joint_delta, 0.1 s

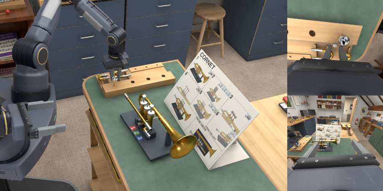R joints 39 -38 -15 137 65 72 59, 291 -262 399, 86 48 -15, 50 -86 13, 110. L joints 72 44 63 112 -70 63 -37, 384 372 54, 0 0 -100, -89 -45 0, 23. Torso joints 575. Base. Camera 542 -982 1130, -1 76 -65, 99 7 7

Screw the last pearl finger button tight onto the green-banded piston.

L491517480500480488506500 B500500500
